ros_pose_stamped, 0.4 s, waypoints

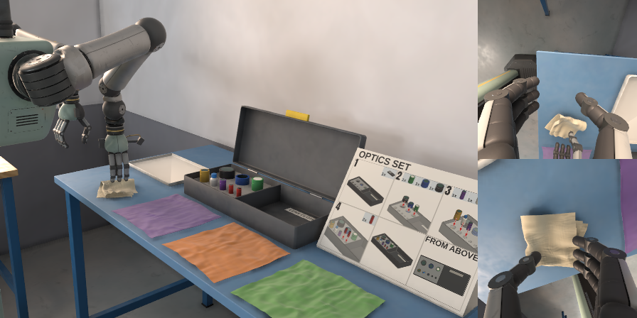R 399 30 66, -2 -3 -100, -36 -93 3, 51, tips 0 -36 145, 23 33 147, 0 33 147, -23 33 147. L 360 271 141, 0 0 -100, 100 -5 0, 58, tips 0 39 145, 23 -37 146, 0 -37 147, -23 -37 147. Base. Camera -426 -1441 647, 66 69 -30, 73 -69 2
right_pose: {position: {x: 0.3987, y: 0.0304, z: 0.0657}, orientation: {x: 0.983, y: -0.184, z: -0.006, w: 0.016}}
right_gripper: {position: 0.0512}
right_thumb: {thumb_x: 0.0000, thumb_y: -0.0356, thumb_z: 0.1448}
right_index: {index_x: 0.0230, index_y: 0.0326, index_z: 0.1468}
right_middle: {middle_x: 0.0000, middle_y: 0.0332, middle_z: 0.1466}
right_ring: {ring_x: -0.0230, ring_y: 0.0333, ring_z: 0.1467}
left_pose: {position: {x: 0.3596, y: 0.2707, z: 0.1410}, orientation: {x: -0.726, y: -0.687, z: 0.002, w: 0.000}}
left_gripper: {position: 0.0584}
left_thumb: {thumb_x: 0.0000, thumb_y: 0.0391, thumb_z: 0.1448}
left_index: {index_x: 0.0230, index_y: -0.0370, index_z: 0.1465}
left_middle: {middle_x: 0.0000, middle_y: -0.0371, middle_z: 0.1466}
left_ring: {ring_x: -0.0230, ring_y: -0.0374, ring_z: 0.1466}
base: {forward: 0.0000, left: 0.0000, turn_left: 0.000}

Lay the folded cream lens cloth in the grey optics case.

right_pose: {position: {x: 0.4076, y: 0.0681, z: 0.0554}, orientation: {x: 0.984, y: -0.177, z: -0.011, w: 0.032}}
right_gripper: {position: 0.0540}
right_thumb: {thumb_x: 0.0000, thumb_y: -0.0369, thumb_z: 0.1448}
right_index: {index_x: 0.0230, index_y: 0.0350, index_z: 0.1468}
right_middle: {middle_x: 0.0000, middle_y: 0.0352, middle_z: 0.1466}
right_ring: {ring_x: -0.0230, ring_y: 0.0353, ring_z: 0.1467}
left_gripper: {position: 0.0588}
left_thumb: {thumb_x: 0.0000, thumb_y: 0.0388, thumb_z: 0.1449}
left_index: {index_x: 0.0230, index_y: -0.0374, index_z: 0.1465}
left_middle: {middle_x: 0.0000, middle_y: -0.0375, middle_z: 0.1467}
base: {forward: -0.0001, left: 0.0001, turn_left: 0.000}
